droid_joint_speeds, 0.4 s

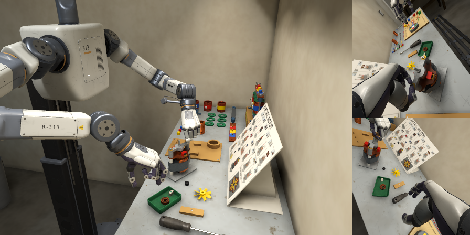R joints 40 81 -63 123 60 -41 19, 440 -304 195, -2 -3 -100, 87 50 -3, 54, tips 15 12 124, 24 82 126, 6 81 126, -10 40 66, -21 39 59. L joints 40 36 -58 103 61 -60 -23, 494 63 134, 7 3 -100, -30 95 1, 0, tips 18 -35 106, 19 -56 108, 6 -44 66, -10 -41 58, -22 -41 53. Torso joints 906. Base. Camera 668 -846 644, -22 89 -39, 97 24 -1

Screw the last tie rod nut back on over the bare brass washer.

[0.00, 0.00, 0.00, 0.01, -0.01, -0.01, 0.01, 0.44, 0.000, 0.000, 0.000, 0.000, 0.000, 0.000, 0.000, 0.000, 0.000, 0.000, 0.000, 0.000, 0.000, 0.000, 0.000, 0.24, -0.15, -0.09, -0.44, 0.79, -0.40, -1.41, 1.00, 0.000, 0.000, 0.000, 0.000, 0.000, 0.000, 0.000, -0.003, -0.005, -0.002, -0.002, -0.001, -0.001, -0.004, -0.002, 0.000, 0.000, 0.000, 0.000]
